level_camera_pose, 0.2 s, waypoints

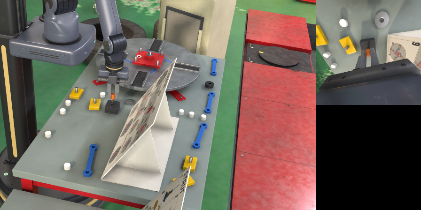R -85 939 1440, 1 100 0, 100 -1 -3, 15. Base. Camera 1011, 5 56 83, 100 -9 0
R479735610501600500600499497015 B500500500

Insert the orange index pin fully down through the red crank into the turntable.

R479730610501600500600499497000
